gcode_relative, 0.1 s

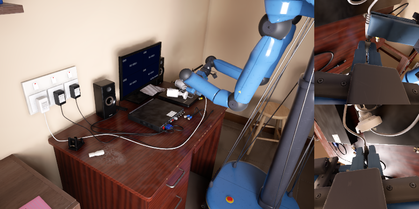R 483 -31 94, 14 69 -71, -11 -70 -71, 11. L 437 -13 95, -13 -70 -70, -12 -70 71, 8. Base. Camera -55 1230 708, 48 -74 -48, -83 -56 3

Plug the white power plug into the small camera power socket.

T1 G91 G1 X0.0 Y0.0 Z0.0 A0.0 B0.0 C0.0 S0.4
T2 G91 G1 X3.4 Y-0.6 Z-0.1 A0.0 B0.0 C0.0 S0.4
